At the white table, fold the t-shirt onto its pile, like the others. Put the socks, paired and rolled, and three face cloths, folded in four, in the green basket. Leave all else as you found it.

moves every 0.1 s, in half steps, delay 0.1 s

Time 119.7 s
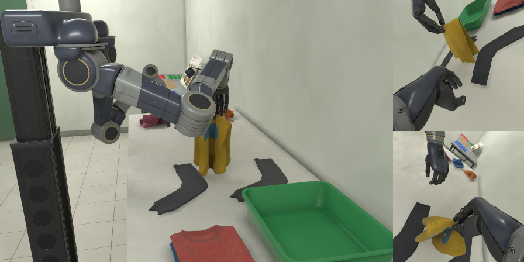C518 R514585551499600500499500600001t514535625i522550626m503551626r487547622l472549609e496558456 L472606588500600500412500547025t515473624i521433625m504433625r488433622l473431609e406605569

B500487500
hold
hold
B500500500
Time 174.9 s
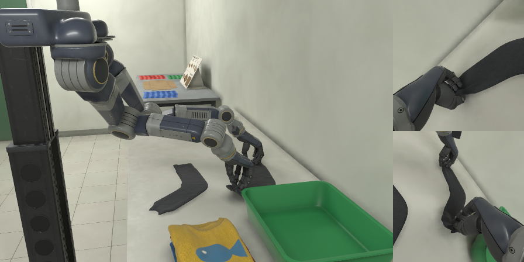C518 R530632506500600500579500561000t514541624i522547624m505551626r487546622l472549610e439579512 L555643576501600500400501495016t515468624i521436625m504439625r487440622l473438609e451591572

Lt500496500i500502501m500504501r500505500l500504500
L496506500t500496500i500502501m500504500r500505500l500504500
Lt500496500i500503500m500505500r500505500l500504500
Lt500496500i500505500m500505500r500505500l500504500
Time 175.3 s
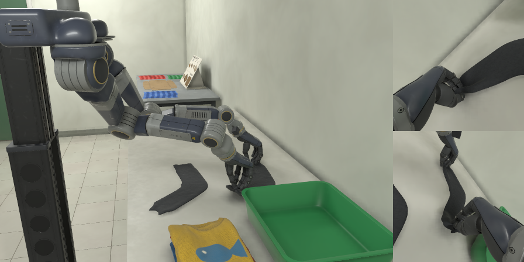C518 R530633506500600500579500561000t514541624i522547624m505551626r487546622l472549610e439579512 L555643576501600500400501495007t515464624i521439625m504444625r487446622l473443609e451591572

Lt500495500m500505500r500505500l500504500
Lt500495500i500504500m500505500l500504500
Lt500493500i500505500m500505500l500504500
Li500505500m500501500l500503500
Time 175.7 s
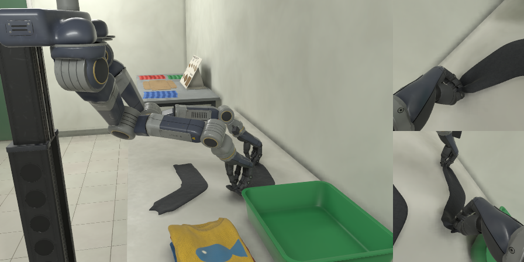C518 R530633506500600500579500561000t514541624i522547624m505551626r487546622l472549610e439579512 L555643576501600500400501495001t515462625i521443625m504449626r487452622l473448609e451591572

Lt500497499i500506500l500502500
Li500507499
Lt500496498i500505498m501502499
Lt501480493i499509496m501505497
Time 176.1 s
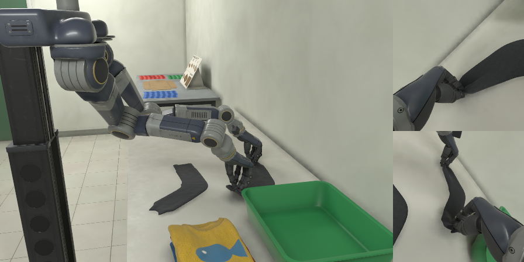C518 R530633506500600500579500561000t514541624i522547624m505551626r487546622l472549610e439579512 L555643576501600500400501495000t515462626i521447626m503449626r487453622l473451609e451591573

L494506498t503464484i498516492m501509495
Lt506451472i498523487m501513493
Lt506452473i496522488
Lt506453473
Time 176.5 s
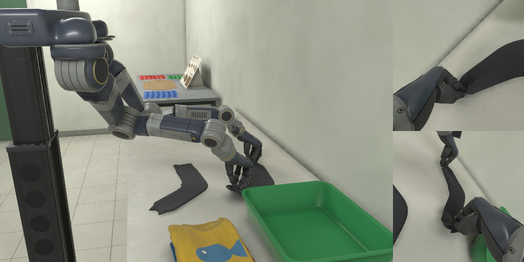C518 R530633506500600500579500561000t514541624i522547624m505551626r487546622l472549610e439579512 L555643576500600500400500495000t515460625i525451625m504450625r487453622l473451609e451591572

Lt507455474m501514493
Li496525487
L496508500
hold
L496506500
L494506498
hold
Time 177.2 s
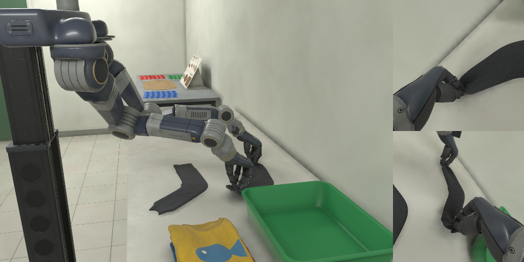C518 R530633506500600500579500561000t514541624i522547624m505551626r487546622l472549610e439579512 L555643576501600500400501495000t514457625i522447626m505448626r487453622l473451609e451591572

hold
L494506498
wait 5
L497484498
L494470498
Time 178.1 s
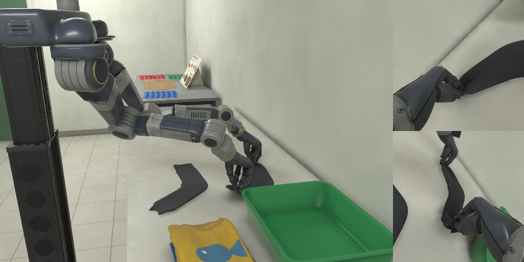C518 R530633506500600500579500561000t514541624i522547624m505551626r487546622l472549610e439579512 L554642576500600500400500495000t514457625i522447626m505448626r487453622l473451609e450591572

L491454499
L489450498
L492466497
hold
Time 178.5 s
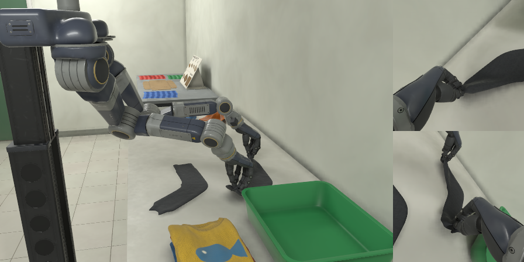C518 R530633506500600500579500561000t514541624i522547624m505551626r487546622l472549610e439579512 L553633576500600500400500495000t515457625i522447626m505448626r487453622l473451609e449592573

hold
hold
hold
hold
R498478496500496500500 L496476500500496500500
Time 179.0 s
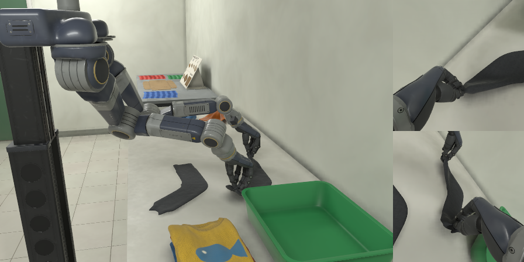C518 R530633506500600500579500561000t514541624i522547624m505551626r487546622l472549610e439579512 L553633576500600500400500495000t515457625i522447626m505448626r487453622l473451609e449592573

R496454491500492500500 L492452502500492500500
R493440488500488500500 L486436500500488500500
R489434484500486500500t507542474e521484508 L478430498500486500500
R482432479500486500500e522482510 L471430493500486500500
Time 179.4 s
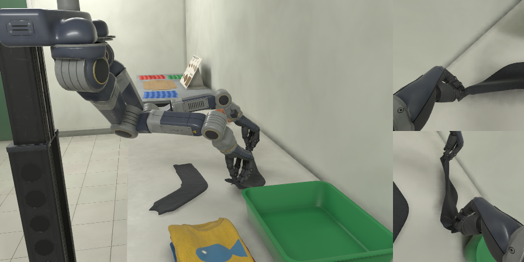C518 R529624505500600500576500565000t514541624i522547624m505551626r487546622l472549610e441578512 L551624576500600500401500489000t515457625i522447626m505448626r487453622l473451609e450592573

R477436476500486500500m500485492e520488506 L464436489500488500500
R476448475500488500500e518492502 L463448488502490501500
R476462478500490500500 L465460487502490501500
R484478488 L479478492
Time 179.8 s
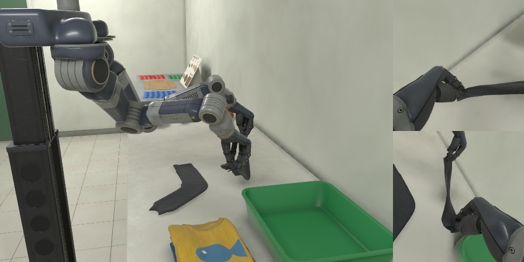C518 R525611500500600500569500573000t513542624i521546624m503551626r487546622l472549610e444575514 L544611575500600500402500480000t515457625i522447626m505448626r487453622l473451609e448593572

R494492494t508541475
Rt508538477
hold
Rm504481490
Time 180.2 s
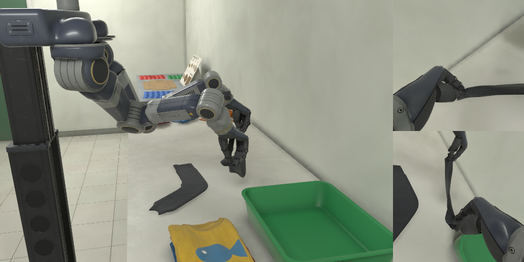C518 R523608498500600500567500574000t512548622i521545624m502553628r487546622l472549610e445575514 L542608574500600500403500477000t515457625i522447626m505448626r487453622l473451609e447593571

L497498498
B498500500
B488500500
B472500500
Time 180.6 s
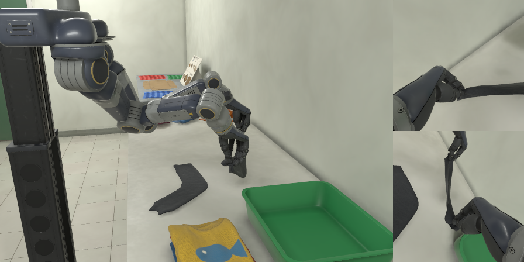C518 R523608498500600500567500574000t512549622i521545624m502554628r487546622l472549610e445575514 L542608574500600500403500477000t515457625i522447626m505448626r487453622l473451609e447593571

R489496498 B459500500
B455500500
B461500500
B474500500
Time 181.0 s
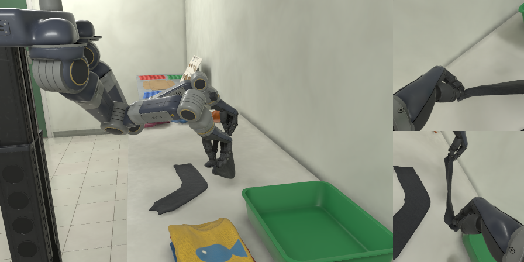C518 R507608496500600500567500574000t512549622i521545624m502554628r487546622l472549610e429575511 L526607571500600500403500477000t515457625i522447626m505448626r487453622l473451609e431594568

hold
hold
L512506500499500502500
hold
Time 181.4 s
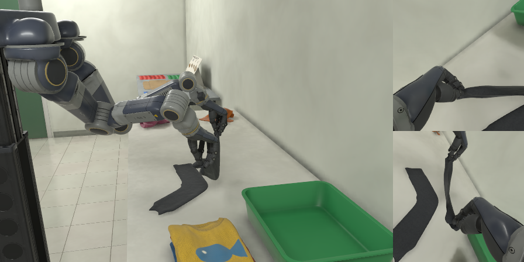C518 R501608495500600500567500574000t512549622i521545624m502554628r487546622l472549610e423575510 L519608570500600500403500477000t515457625i522447626m505448626r487453622l473451609e425593567

L488492497
hold
hold
hold
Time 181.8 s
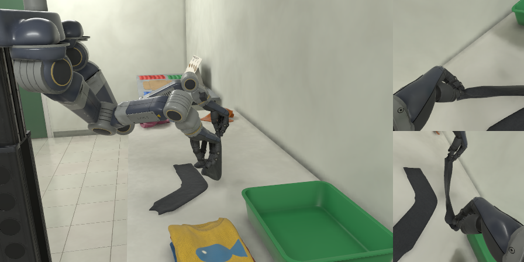C518 R502608495500600500567500574000t512549622i521545624m502554628r487546622l472549610e423575510 L520608570500600500403500477000t515457625i522447626m505448626r487453622l473451609e425593567

hold
hold
R487502487500496500500 L481502493500496500500
R477508473500492500500 L464506489500492500500
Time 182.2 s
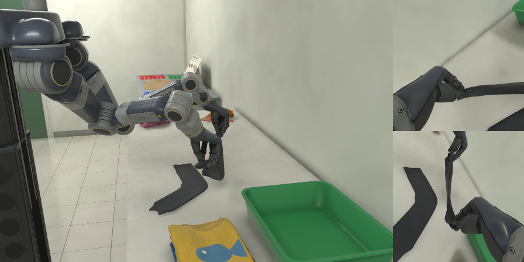C518 R502608495500600500567500574000t512549622i521545624m502554628r487546622l472549610e423575510 L520608570500600500403500477000t515457625i522447626m505448626r487453622l473451609e425593567

R474510467500490500500 L461510487500492500500
R478510472502492501500 L465510487500492500500
R487506483502496501500 L479506492
R494502494500498500500 L494502498500498500500
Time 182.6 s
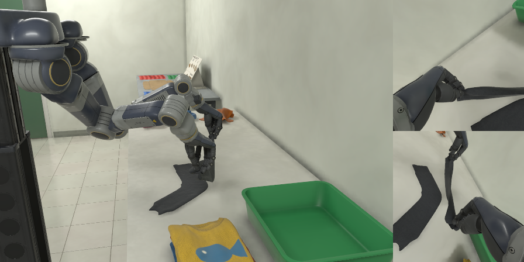C518 R497610489500600500562500578000t512549622i521545624m502554628r487546622l472549610e423578507 L513610568500600500404500472000t515457625i522447626m505448626r487453622l473451609e419597565

hold
L497498501
R498498499
hold
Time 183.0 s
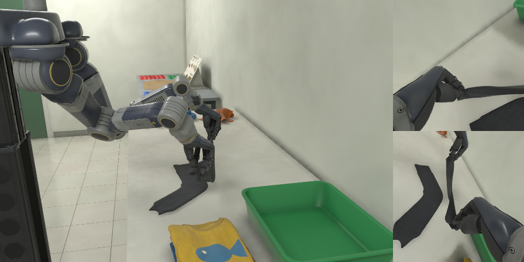C518 R496611488500600500562500579000t512549622i521545624m502554628r487546622l472549610e423579507 L512611567500600500404500471000t515457625i522447626m505448626r487453622l473451609e419597565

hold
hold
hold
R479518503 L479518503
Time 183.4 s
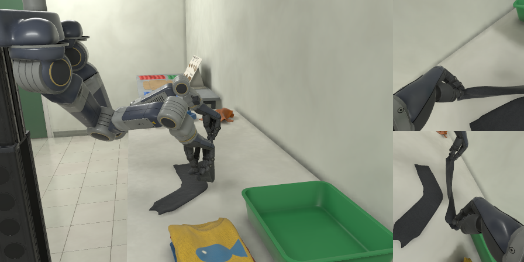C518 R496611488500600500562500579000t512549622i521545624m502554628r487546622l472549610e423579507 L512611567500600500404500471000t515457625i522447626m505448626r487453622l473451609e419597565

R458536506e448514500 L460538508
R451542507e441514500 L451544509
R452542508 L452542508
R457542508 L455540507
